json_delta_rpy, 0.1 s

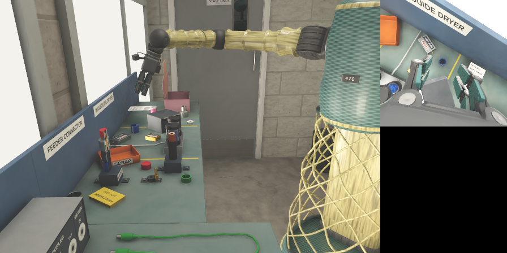R 689 -675 201, 36 -19 -91, -46 -89 0, 60. Base. Camera 1304 413 449, -60 -73 -33, -77 64 -3

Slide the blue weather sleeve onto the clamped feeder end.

{"arm": {"position": {"x": 2.7, "y": -1.8, "z": -18.8}, "grip": 0.53}}
